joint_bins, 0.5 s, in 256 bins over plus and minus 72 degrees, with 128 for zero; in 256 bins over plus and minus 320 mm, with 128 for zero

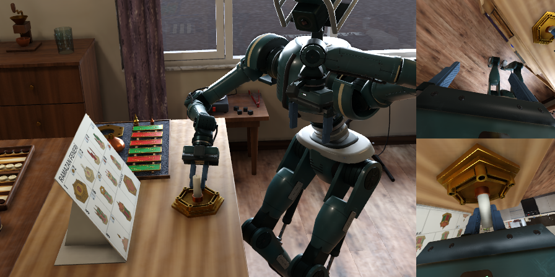R joints 46 34 -64 110 -141 53 23, 499 -8 69, 52 55 -65, -73 69 0, 24. L joints 152 65 -124 118 -59 100 -132, 336 296 315, 0 0 -100, 0 -100 0, 110. Torso joints 344. Base. Camera 1232 1194 880, -49 -76 -42, -83 56 -3

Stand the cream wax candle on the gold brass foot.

126 128 127 126 126 125 127 0 128 128 128 128 128 128 128 255 128 128 128 128
